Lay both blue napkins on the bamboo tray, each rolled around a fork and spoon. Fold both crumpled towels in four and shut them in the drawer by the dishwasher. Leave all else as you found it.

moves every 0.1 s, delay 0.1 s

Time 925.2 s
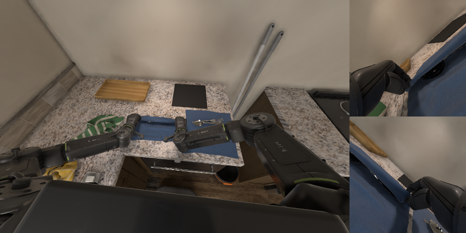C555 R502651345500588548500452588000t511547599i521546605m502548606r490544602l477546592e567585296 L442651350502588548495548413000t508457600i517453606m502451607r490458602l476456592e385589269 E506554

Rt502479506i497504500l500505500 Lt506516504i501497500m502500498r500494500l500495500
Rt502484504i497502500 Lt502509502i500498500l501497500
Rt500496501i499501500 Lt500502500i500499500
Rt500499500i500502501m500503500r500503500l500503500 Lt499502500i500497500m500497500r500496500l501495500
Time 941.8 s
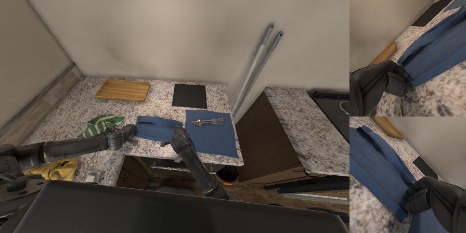C554 R500654324500600507503493600003t513534602i518550604m503551604r489550603l477551591e545627239 L438654328501600508494508400000t513462601i518452605m503454604r490458602l477456592e378578267 E506554

Rt504524486i499486494m501493497
R502503499501500500500r500499500l500499500
Rt504517489
R501500500500500500500t500488506i501503502m500502503r500497500 L501500500500500500500
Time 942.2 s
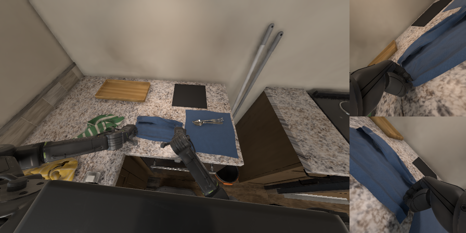C555 R500654324500600509503491600000t512545599i516548604m504547603r489547602l477549591e545627238 L439654328501600508494508400000t513462601i518452605m503454604r490458602l477456592e378578267 E506554

Rt500491506i501500502m500500503r500494500l500496500
Rt500493505i501499501m500499502
Rt500500502i501497501m500497501r500494500l500496500 Lm501509496
Rt500502501i500495500m500496500l500496500
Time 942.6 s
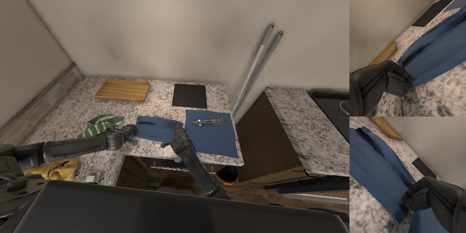C555 R500654324500600509503491600000t512538603i517548605m504546605r489542603l477546591e545627237 L439654327501600508494508400000t513461601i519452605m503454604r490458602l477456592e378578267 E506554

Rt500503501i500494500m500495500l500496500
Ri500492499m500495500l500496500
Ri500492498m500494500
Rt502512496i499491497m500497498
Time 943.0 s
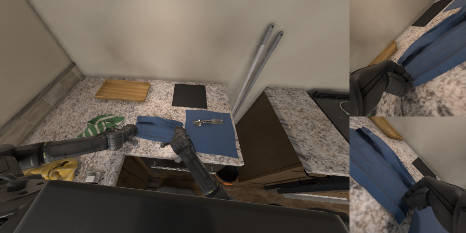C555 R500654324500600509503491600000t512539605i518546607m504542606r489539603l477541592e545627238 L439654327501600508494508400000t514461601i519452605m504454605r490458602l477456592e378578267 E506554

Rt504526488i498484494m500494496
Rt506538478i497478489m501491494
Rt507537477i498477488
hold
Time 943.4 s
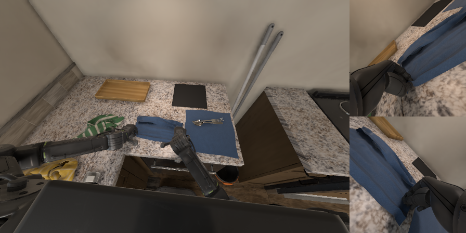C555 R500654324500600509503491600000t511544603i518544606m502541605r489539603l477540591e545627238 L439654327501600508494508400000t514461601i519452605m504454605r490458602l477456592e378578267 E506554

Rt507530480i497479489
hold
hold
Rt507524483
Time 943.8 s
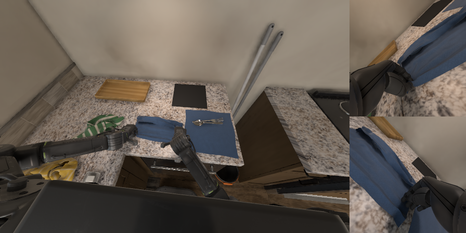C555 R500654324500600509503491600000t511552600i518541605m503536602r489539603l477540591e545627237 L439654327501600508494508400000t514461601i519452605m504454605r490458602l477456592e378578267 E506554

Rt507521485m501497498
Rt507520486
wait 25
R501499499499500500500
R501496499t506517489i497484492m501498499
R501492499498500500500t505508495i498490495m500501500r500502500l500502501
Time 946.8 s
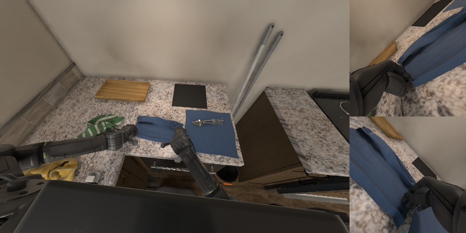C555 R500654324500600508503492600000t510554598i518540605m503535602r489539603l477540591e545627237 L439654327501600508494508400000t514461601i519452605m504454605r490458602l477456592e378578266 E506554

R501489499497499500500t503494502i499496498m500503502r500503500l500503500
R501490498t502482504i499505500m499509502r500508500l500510501
R501492497498500500500t501482506i499503501m499507504r500503500l500504500
R500494496t501478506i500507501m499511503r500507500l500506500
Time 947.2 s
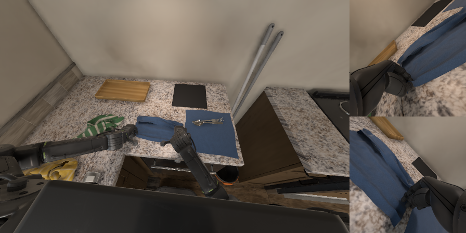C555 R500651323500600506502494600000t512552598i518540604m504536601r489544602l477546592e545627238 L439654327501600508494508400000t514461601i519452605m504454605r490458602l477456592e378578266 E506554

R500495496498500500500t500481508i501506501r500502500l500501499
R500496495t500475508i501512501m499515504r500507500l501505499
R500497494t500480508i502508501m498512505r500501500l500501500
R500498492499500500500t499475507i501513501m498516505r500506500l500506500
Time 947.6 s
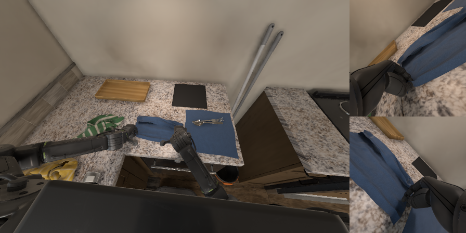C555 R500650322500600504502496600000t512550599i518541602m504537599r489549602l477550591e544626239 L439654327501600508494508400000t514461601i519452605m504454605r490458602l477456592e378578266 E506554

R499498491t499479506i502508502m499512505r500499500l500501500
R499498491t498475506i502513503m499516505r500505500l500506500
R499499492t498477507i502509504m499512506r501500500l500500501
R499500493t497472507i503515504m499514506r500506500l500505500
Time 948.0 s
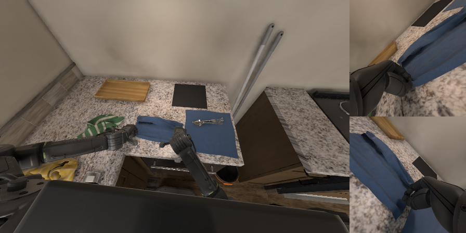C555 R500649320500600503502497600000t513549598i519542601m504539598r489552603l477554592e544627237 L439654327501600508494508400000t514461601i519452605m504454605r490458602l477456592e378578266 E506554

R500500494t497469507i503520505m498522507r500508500l500509500
Rt497469507i504522505m499525507r500511500l500512500
R501499498t496469505i502518502m498522505r500509500l500509500
Ri500507500m501509501
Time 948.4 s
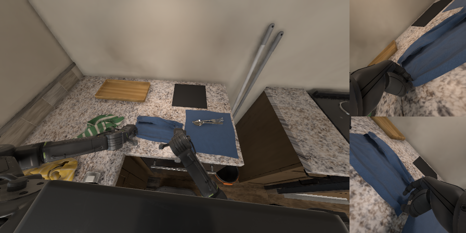C555 R499649318500600503502497600025t510522604i522561606m502560605r489561603l477564592e544627236 L439654327501600508494508400000t514461601i519452605m504454605r490458602l477456592e378578266 E506554

Rt500494500i499502499m501503500
Rt501498500i498500500
Rt502500500i497500500
R500500499500501500500
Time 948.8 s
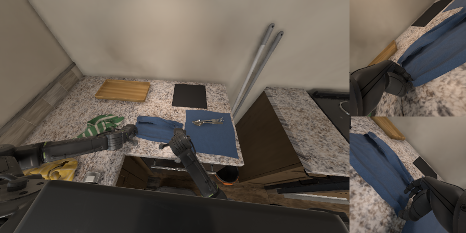C555 R499649318500600503502497600039t510513604i521565605m503565605r489565603l477566592e544627236 L439654327501600508494508400000t514461601i519452605m504454605r490458602l477456592e378578266 E506554

R498501499499502500500i498500500
R497503499498503500500t501500500r500501500l500501500e489499498
R495504499498504500500e486499497
R495506498499504500500t501500500i499500499e488499498
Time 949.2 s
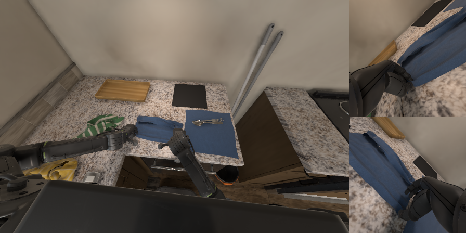C555 R499650318500600502504498600039t511513604i519565606m503565605r489565603l477567592e542627236 L439654327501600508494508400000t514461601i519452605m504454605r490458602l477456592e378578266 E506554

R497507498499504500500e496500500
R499507499i499500500e503500503
R501507499e508500505
R501506499e509500506
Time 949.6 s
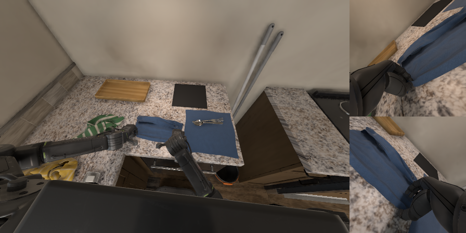C555 R497652318500600500509500600039t512513604i518565605m503565605r489565603l477567592e540626235 L439654327501600508494508400000t514461601i519452605m504454605r490458602l477456592e378578266 E506554

R500504499e508501505
R500503499e506501504
hold
hold
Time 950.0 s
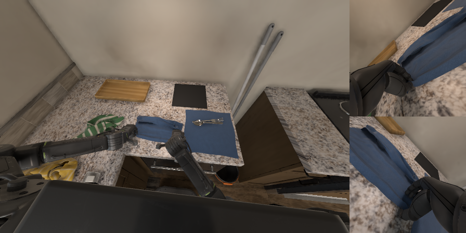C555 R497653318500600500509500600039t512513604i517565605m503565605r489565603l477567592e543626237 L439654327501600508494508400000t514461601i519452605m504454605r490458602l477456592e378578266 E506554

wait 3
R501500500
R501501500
hold
R501501499
hold
R501502499
hold
Rt501500500
hold
hold
Ri501501500
hold
R501501499t501504500i500498500r500496500l500496500
Rt501513498i500493499m500497499r500494500l500494500
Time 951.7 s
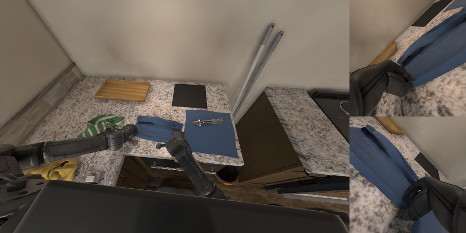C555 R497654318500600501509499600039t512513604i518565605m503565605r489565603l477567592e543627238 L439654327501600508494508400000t514461601i519452605m504454605r490458602l477456592e378578267 E506554

R501501500t502525494i499487498m500494499
R501502501t503533488i499481496m500490498r500496500l500496500
R501501501t503526489i499484496m500490498r500496500l500496500
Rt501510497i500491498m500492499r500494500l500494500
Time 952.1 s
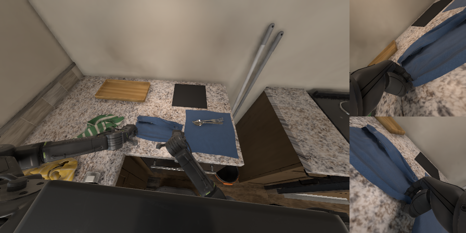C555 R497654318500600500509500600008t514535599i517553603m503559604r489560603l477561592e543626237 L439654327501600508494508400000t514461601i519452605m504454605r490458602l477456592e378578266 E506554

R501500501t500502500i500495499m500497500
R501501501501500500500t499493504i501500500m500502501r500499500l500499500
Rt498483506i500505501m500504502r500503500l500503500
R501502501t498480507i500507502m500504502
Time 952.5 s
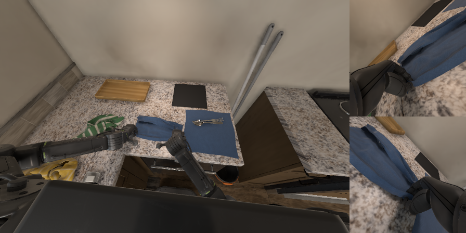C555 R497654319500600501509499600000t515541598i517550603m503553603r489554603l476556592e543626238 L439654327501600508494508400000t514461601i519452605m504454605r490458602l477456592e378578267 E506554

R501501501t499486504m500502502r500501500l500501500
Ri500506502m500502502
R501502501501500500500t500499501i500502501m500501501r500496500l501496500
R501502501t500507499i500498500m500499500r500495500l501495500
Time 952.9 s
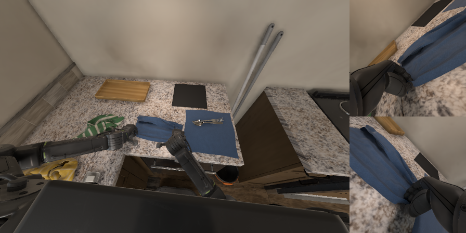C555 R497654320500600501509499600016t513526604i517555605m503555605r489557603l476558592e543626238 L439654328501600508494508400000t514461601i519452605m504454605r490458602l477456592e378578267 E506554

R501502501t501517495i500492498m500497499
R502502502501500500500t503528488i500486495m500493497r500497499l500497500
Rt504528485i500484494m500492497r500498500l500498500
R501500501502500500500t503519489i500488495r500497500l500498500
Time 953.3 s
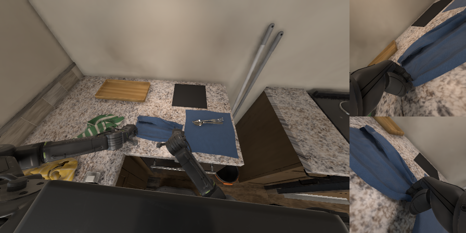C555 R497654320500600502509498600000t513539600i517549604m503552604r489552602l477553592e543626238 L439654327501600508494508400000t514461601i519452605m504454605r490458602l477456592e378578267 E506554

Rt504518490i499487495m501495499l500498500
R501501500502500500500t504515492i498486495m501495499r500497500l500498500
R501501501502500500500t504516491i498485494m501494498l500497500
R501502501r500498500
